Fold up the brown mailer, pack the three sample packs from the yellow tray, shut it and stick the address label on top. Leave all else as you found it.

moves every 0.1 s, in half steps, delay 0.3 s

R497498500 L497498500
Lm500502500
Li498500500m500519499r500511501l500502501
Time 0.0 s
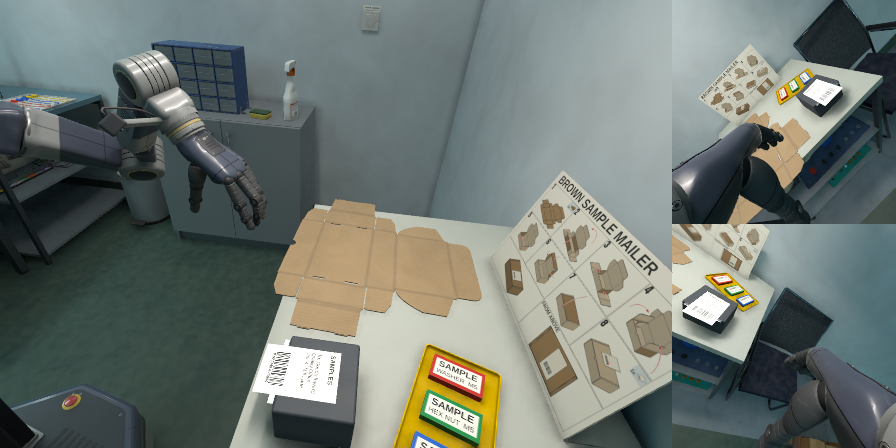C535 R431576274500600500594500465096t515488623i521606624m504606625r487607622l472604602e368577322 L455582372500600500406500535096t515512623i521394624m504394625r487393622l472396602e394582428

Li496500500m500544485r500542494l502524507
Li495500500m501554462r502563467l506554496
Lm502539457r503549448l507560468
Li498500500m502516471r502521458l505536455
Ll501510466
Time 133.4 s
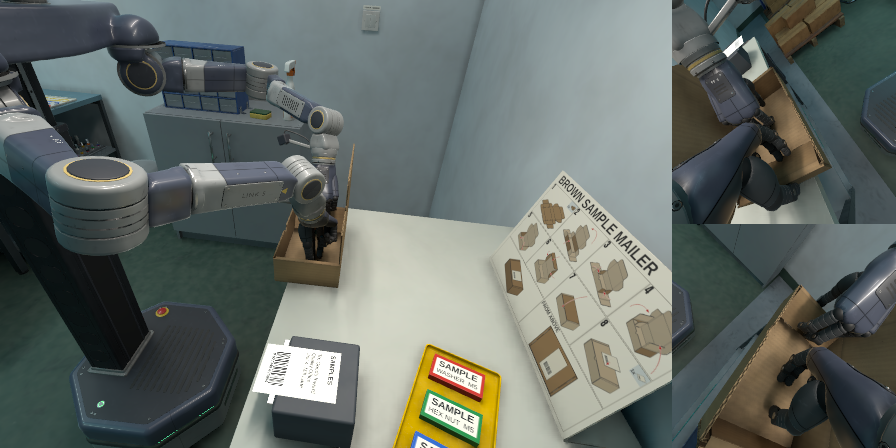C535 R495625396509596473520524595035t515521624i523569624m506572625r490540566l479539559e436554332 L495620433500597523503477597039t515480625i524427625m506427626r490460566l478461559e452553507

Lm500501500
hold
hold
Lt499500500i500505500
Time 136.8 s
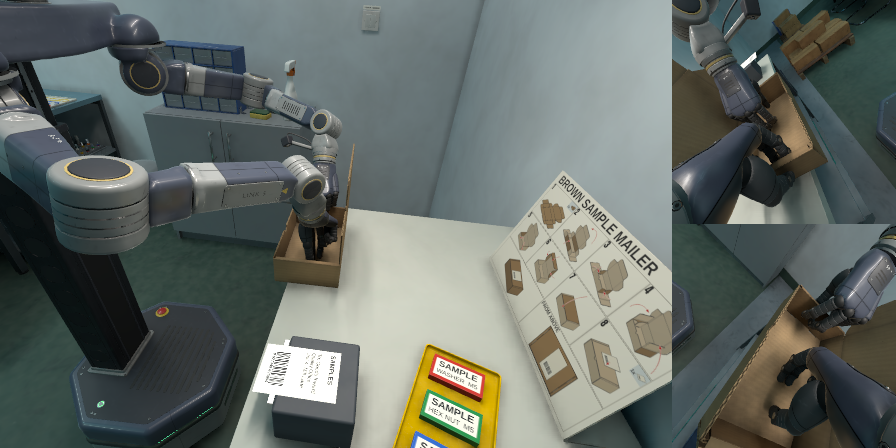C535 R495626396509596473519525595035t515521624i523569623m506573625r490540566l479539559e436554332 L495622437500600498503502600003t516464621i525447623m504444622r490457556l478458551e446563516

hold
L502498496497502500500
L503498497
hold
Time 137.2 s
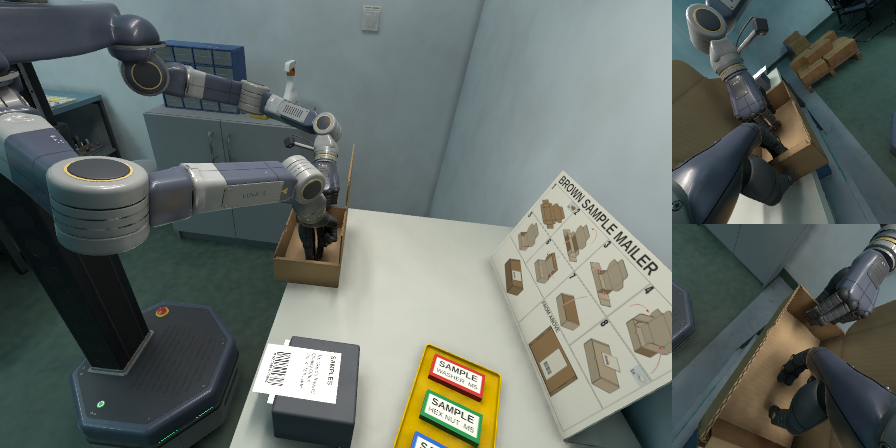C535 R495626396509596473520525595035t515521624i523569624m506573625r490540566l479539559e436554332 L495622437499599487505513599003t516463621i520445623m509444622r490457556l478458551e442568518

Lt506473487i502513493m497511493
L505504496t505480492i502509495m497508495r500499499
Rm500501501 L503510497t504489496i502506497m498505497
L503514497t503495500i501504499m500502499
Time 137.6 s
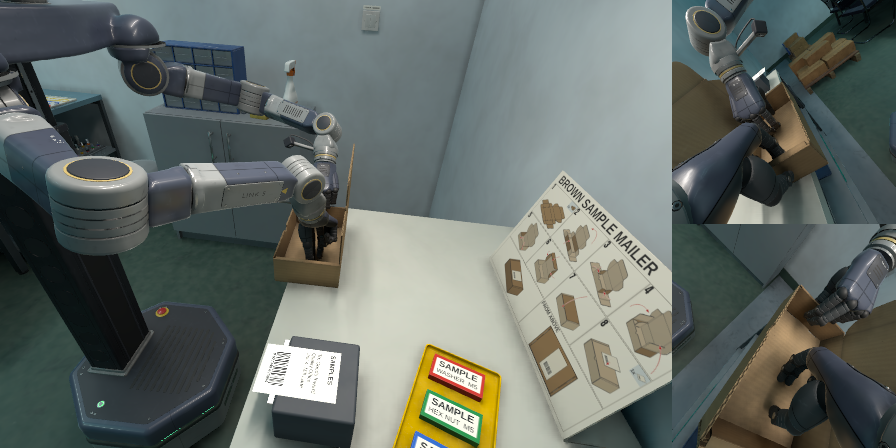C535 R495625396509596473520525595035t515521624i523569624m506573625r490540566l479539559e436554332 L495622437499599486506514599003t515463621i519446623m508444622r490457556l478458551e442569518

L503520497t502499500i501502499m500501499
L503524497t502500501i500503499
Ri504532500 L502526499t501500500i500501499m500499500
Rm501500500 L503528500t499494499i500500501m500499502
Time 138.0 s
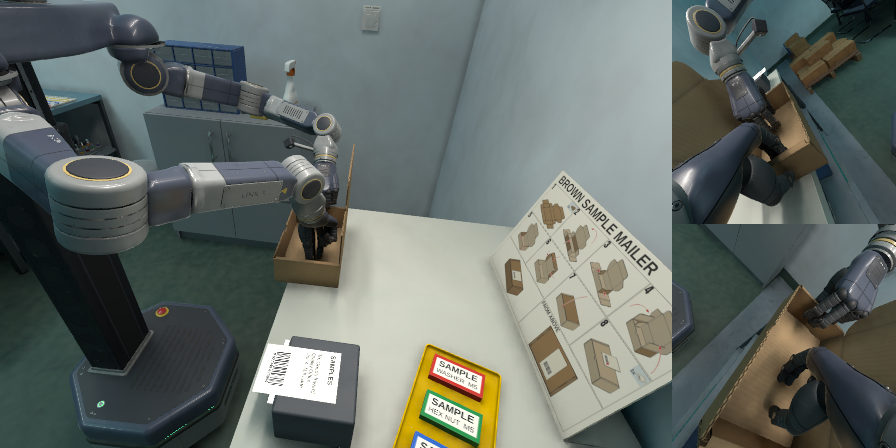C535 R495625396509596473520525595035t515521624i523569624m506573625r490540566l479539559e436554332 L495622437499599486505514599006t516465622i523445623m506443622r490456555l478458551e442569518

L501528502t499494499m500498503
L503530503t499495499
Rm500499500 L501530502t499496499r500500501
Ri504530501
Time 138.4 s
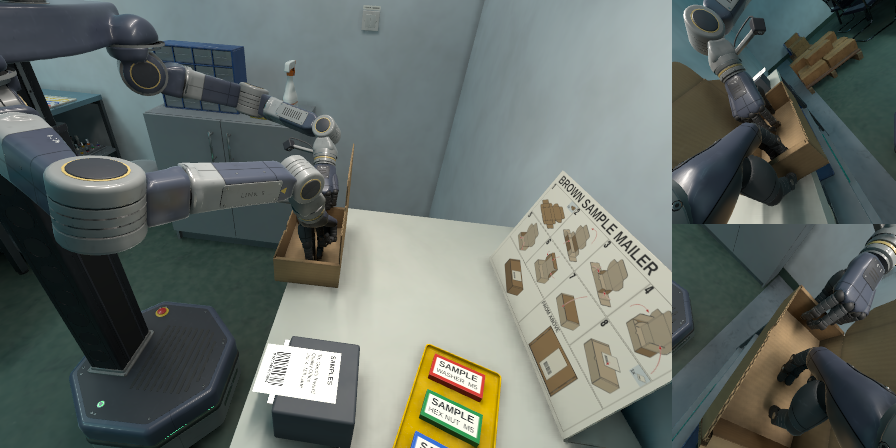C535 R495625396509596473520525595035t515521624i523570624m507573626r490540566l479539559e436554332 L495623436501599485506515599008t517467623i523445623m506442623r490456554l478458551e442570518

Li500499500r500501502
Lt499497499
hold
Ri504530501 Ll500500501
L501530502t499496500i500501501
Ri504529501
Lt499496499i500501500r500501503
Lt499494499i500502500m500502500
R499538496
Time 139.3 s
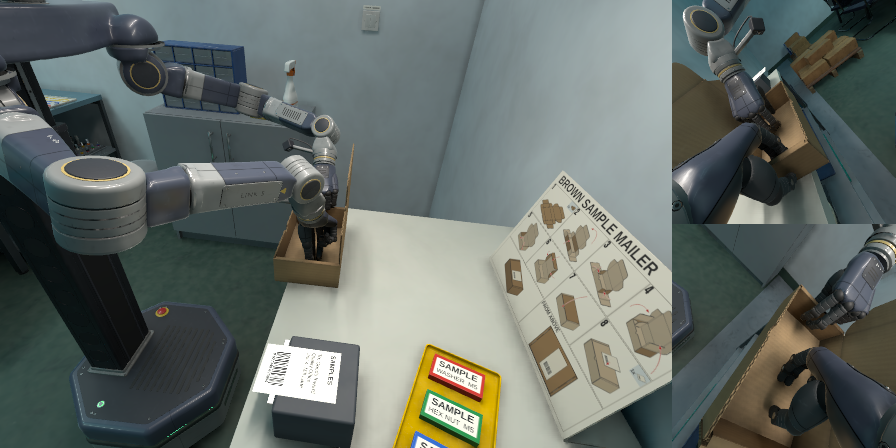C535 R495625396509596473520524595035t515521624i523570624m507572625r490540566l479539559e436554332 L495623436502599485506515599010t517467623i523444624m506441624r490457554l478458551e441571518

R497534497 L501528502t500492498i500503499m500503499
R497526497496498501500i504528501 L503522500502498506500t500486496i499505498m500504498
R497518497498498501500 L502514499t500485495i499506498m500504498
R497508500500498500500i504527501 L502508499501498504500t501484495i499507498m500505499r499500501
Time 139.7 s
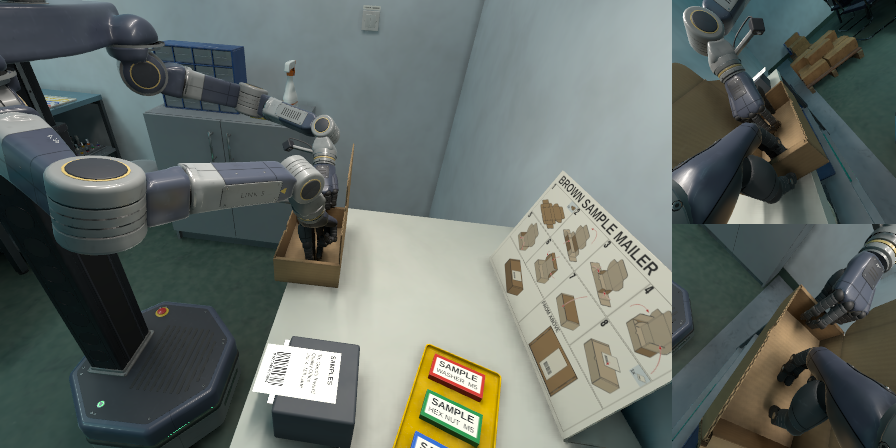C535 R495625396509596473520524595035t515521624i523570624m507572625r490540566l479539559e436554332 L495623437502599485506515599007t516467624i523445625m506443624r490457555l478458552e441571518

R503502503500498500500 L509502498500498503500l501500499
R520504502 L525502495m500505498
R537508497i502516500 L540502492
R546510495i501511500e520502533 L546502490i499505498
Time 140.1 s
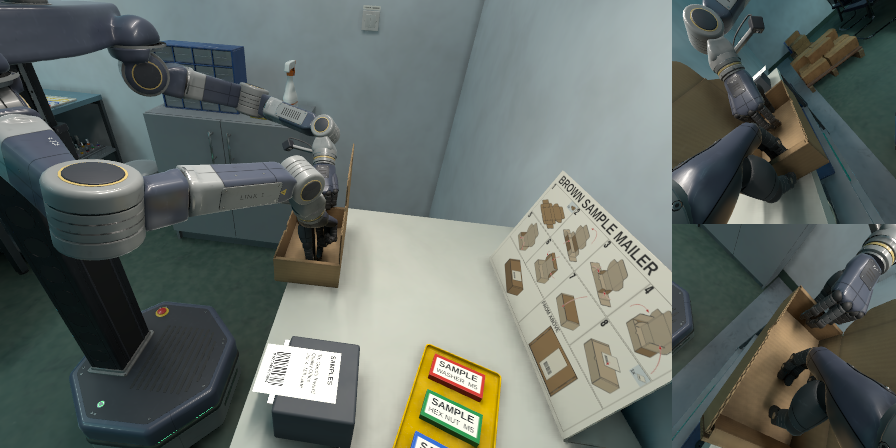C535 R495625395510596475519523595038t515521624i525577625m507572625r490540566l479539559e435554330 L496623437502599486505514599005t516466624i523447625m506445624r490457555l478458552e441571519

R546512492i499507500 L548502488
R548512491i498504500 L548502488
R548512491i498501501 L548502488e527488451
R548512491i498498501 L548502491e527486448
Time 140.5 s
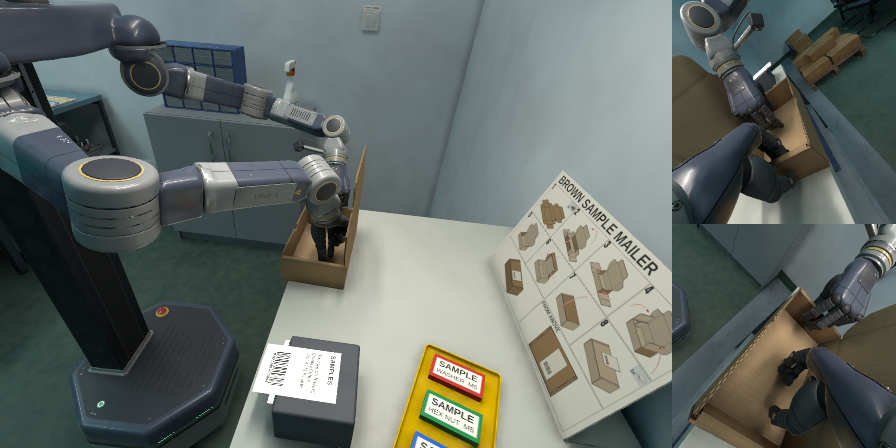C535 R503624395509596475518523596043t515521624i527586626m507572625r490540566l479539559e437555334 L504623436502599486504514599005t516467624i523448625m506445624r489457556l478458551e445570513

R543512492i498497500 L542502493500498500500e522490452
R523512493i498496500 L523502496
Ri498495499 L507502499
Ri498494499
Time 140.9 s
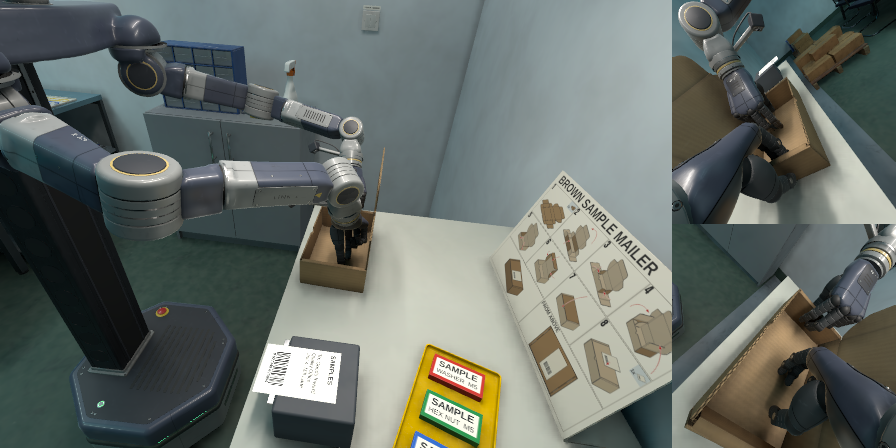C535 R513624394509597476518522596041t515521624i525583627m507572625r490540566l479539559e441556342 L514623434501599486505514599005t516466624i523447625m506445624r489457556l478458551e451567503

Ri499493499
R498498501500500500500i499494500
Ri500495500
R498498501
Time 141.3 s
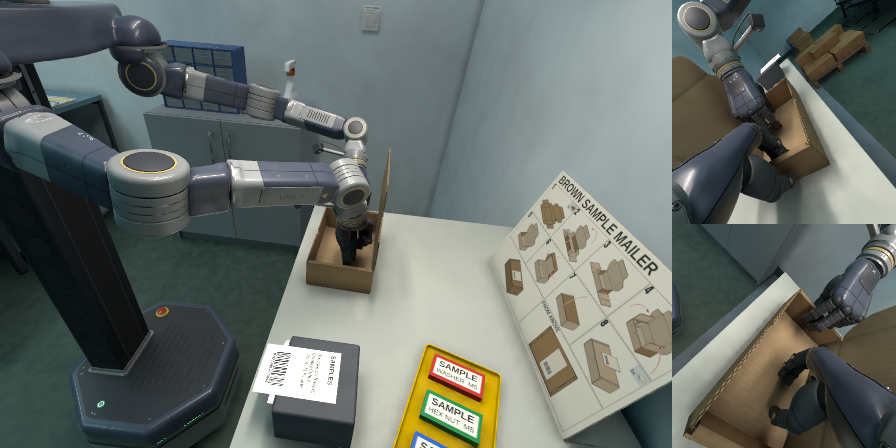C535 R515624394509597475518523596039t515521624i523577626m507572625r490540566l479539559e442557345 L516623433502599486504514599005t516466624i523447625m506444624r489457556l478458551e452567500

Ri501500500 L498502501
Rt500497500i501503500m499503500 Lt502488496i499505498m500504498
Lt501496499i500502499m500501499
Rm500502500 Lt500501500i500499500m500499500
Lt500502500i500498500m500498500
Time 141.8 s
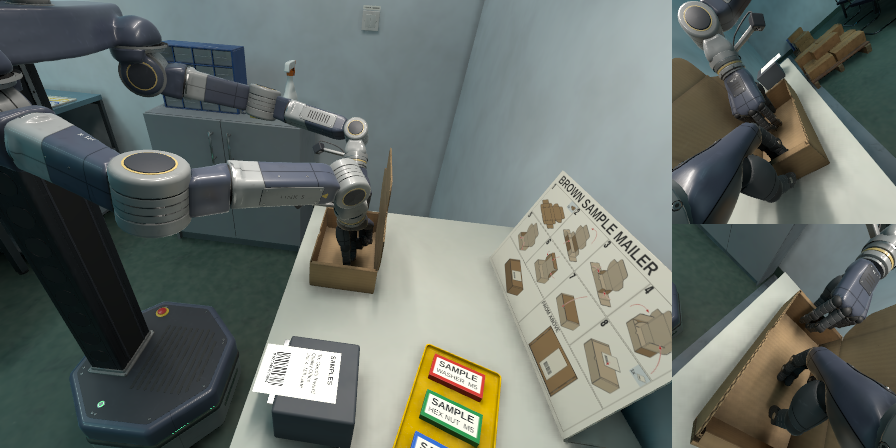C535 R515624394509597476518522596036t515521624i523572626m507572625r490540566l479539559e442557345 L516623433502599486504514599005t516466624i524447625m506444624r489457556l478458551e452567500

Lt500503500i500497500m500497500
Lt500504500i500496500m500496500
Lt499511500i500485500m500488501r500502505l500501504
Lt499512500i500482500m500485501l500501503
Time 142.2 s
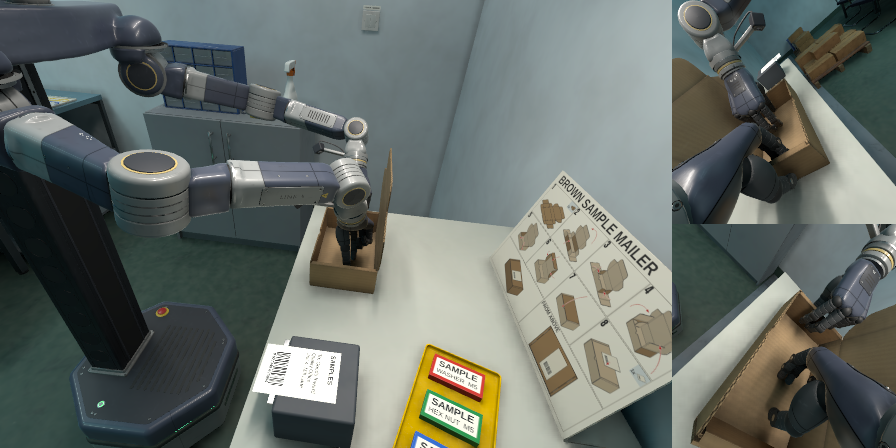C535 R515624394509597476518523596041t515518624i524575626m506575625r490540566l479539559e442557345 L516623433502599486504514599009t516468624i524445625m506443624r489457556l478458551e452567500

Lr501502510l501502506
Lt500504500m500494500r501501508l501501503
Lr500500509l500500503
Ll500500502
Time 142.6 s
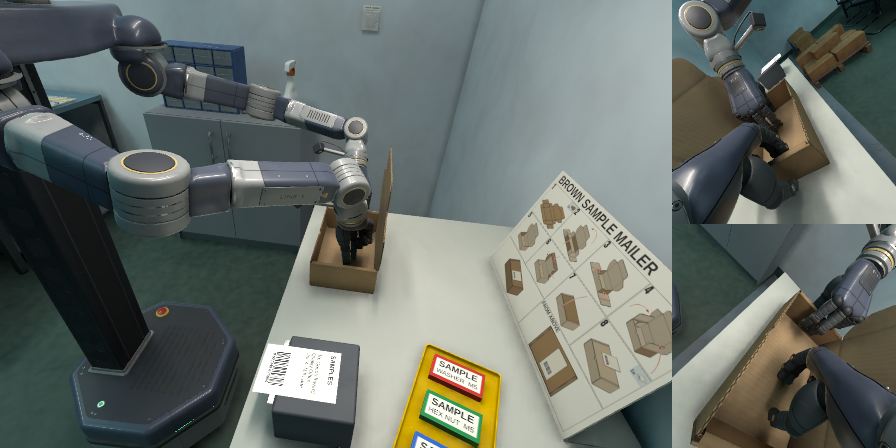C535 R515624394509597476518523596041t515518624i524575626m507575625r490540566l479539559e442557345 L516623433502599486504514599031t515478624i524431625m506431625r490459559l478459554e452567501

R499496498 L496502498r500499507
R499478496497502500500 L496484498
R499456493496502498500 L494460500r500499504l500500501
R495434494 L491436502501498502500r500500498
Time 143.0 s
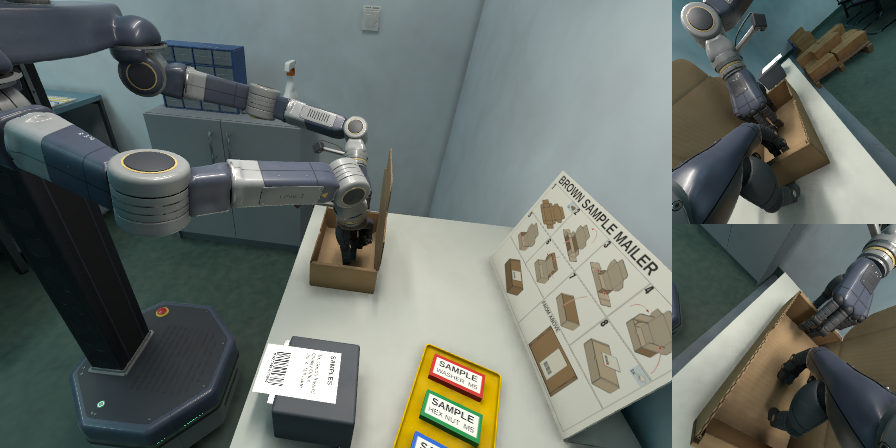C535 R515624394509597476518523596041t515518624i524575626m507575625r490540566l479539559e442557345 L516622434502599485504515599042t515482624i524425625m506425625r490461566l478460558e452567501

R486422493e498456486 L485430507503496500500r500500496
R472430482503504500500 L483442523507488502500r500500496e494460536
R460446466506510500500 L481458537512478505500e488458544
R448466445508516501500 L481468545517474504500
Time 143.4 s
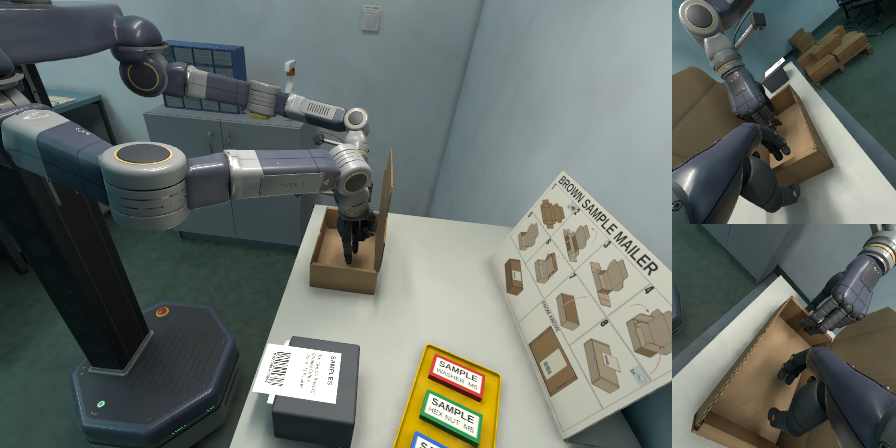C535 R516616393510596474519524595041t515518624i524575626m507575625r490540566l479539559e442552343 L516615434501599486503514599042t515482624i524425625m506425625r490460571l478461559e452563503

R435484429511520501500 L479474547517472504500
R427490420511520501500 L479474549517470504500
R424492420513522502500 L479472549518470506500
R426492422513522502500e410506424 L480474551518472506500
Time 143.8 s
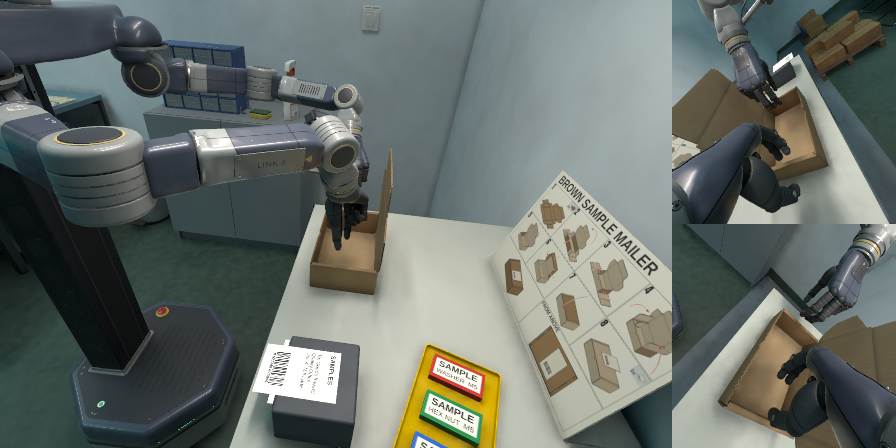C535 R508604386508597477526521594041t515518624i524575626m507575625r490540566l479539559e435545330 L512605441500600495489505599042t515482624i524425625m506425625r490460567l478461559e449555514

R426494422513522502500e402502434 L482476547517474504500
R426494422511522501500 L488486529511484504500
R426492422511522501500 L495494510504494502500
R427492420513520502500e394516464
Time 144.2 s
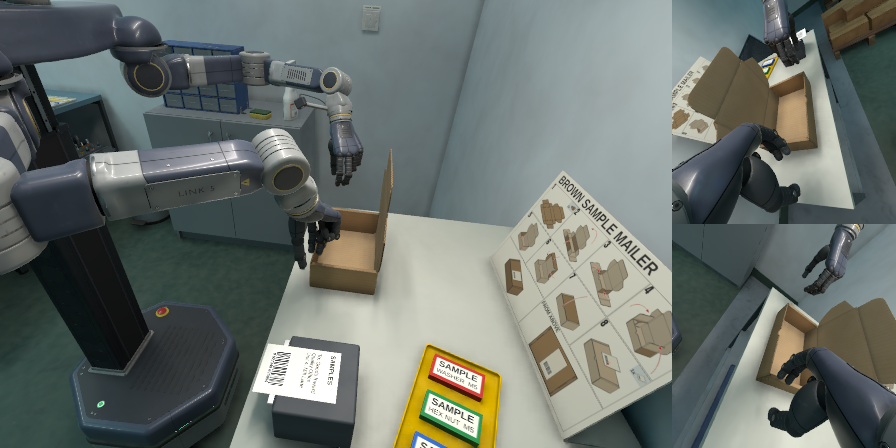C535 R492602368505599485541512590041t515518624i524575626m507575625r490540566l479539559e416546311 L508599453496600508467492594042t515482624i524425625m506425625r490460567l478461559e443546522

R427494420513520502500e394512474
R426492422511522501500e392512484
R429492429510520502500e405514494
R455496457505512503500e443506498
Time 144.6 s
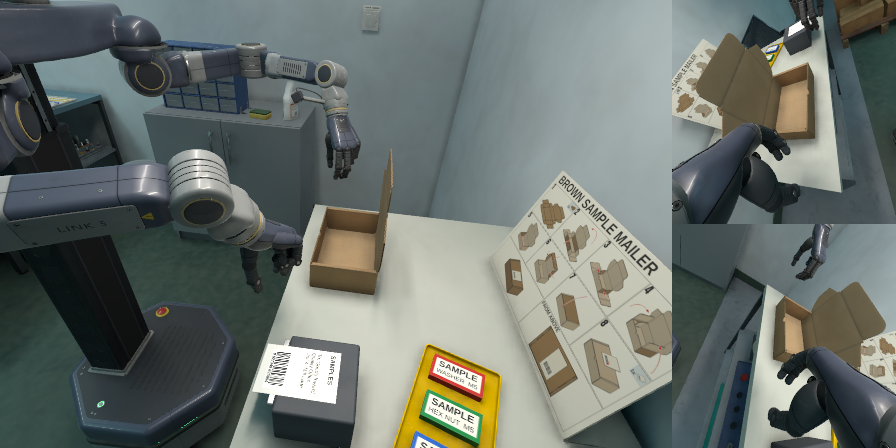C535 R475600351502600493555504583041t515518624i524575626m507575625r490540566l479539559e392548300 L507597457494599512460487591042t515482624i524425625m506425625r490460567l478461559e442543524

R486500486
R500500500
R501498502500500500500
hold
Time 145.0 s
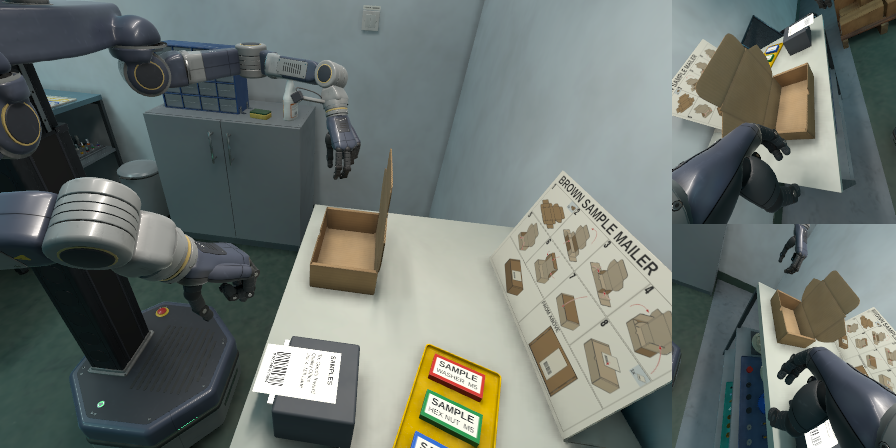C535 R462599337501600500566499575042t515518624i524575626m507575625r490540566l479539559e371551297 L506597456494599512460486591042t515482624i524425625m506425625r490460567l478461559e442543524

hold
hold
L497498503
R498498504 L494498502
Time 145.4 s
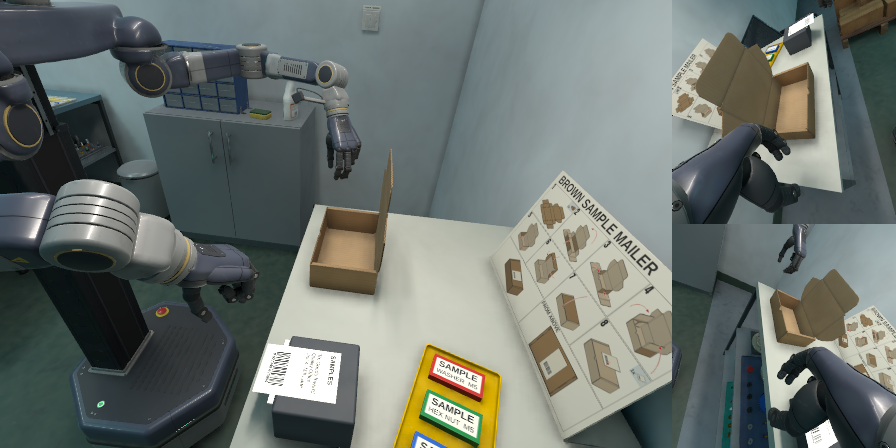C535 R462599336501600500566499575042t515518624i524575626m507575625r490540566l479539559e371551297 L507597456494599512460486591042t515482624i524425625m506425625r490460567l478461559e442543524

hold
hold
hold
B502497504
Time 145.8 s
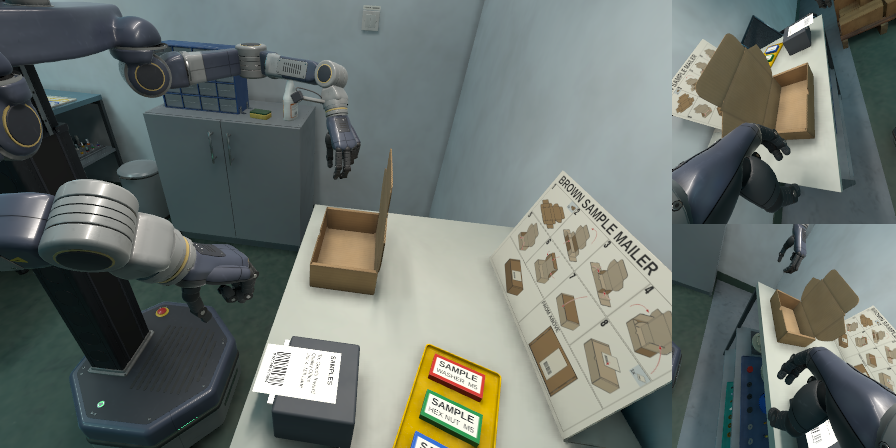C535 R462599337501600500566499575042t515518624i524575626m507575625r490540566l479539559e371551297 L506597457494599512460486591042t515482624i524425625m506425625r490460567l478461559e442543524

B509489514
B518478529
B527467542
B533460551
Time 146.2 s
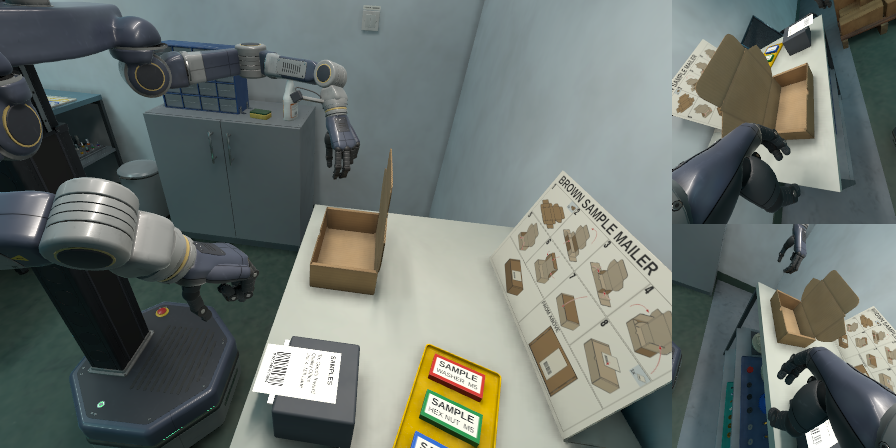C535 R462599337501600500566499575042t515518624i524575626m507575625r490540566l479539559e372551297 L506597457494599512460487591042t515482624i524425625m506425625r490460567l478461559e441543524

B536456555
B536457556
B534461552
B528467543
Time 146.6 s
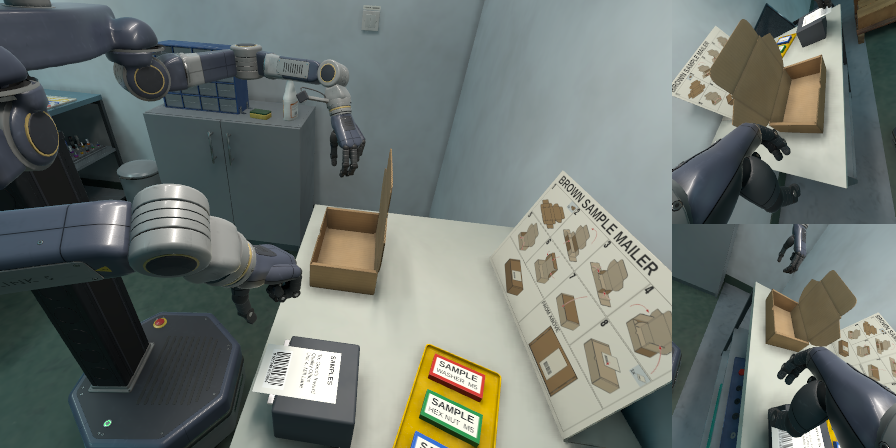C535 R482599336501600500557499582042t515518624i524575626m507575625r490540566l479539559e397551286 L511597460493599511449487585042t515482624i524425625m506425625r490460567l478461559e439543519

B519476531
B510488517
hold
hold
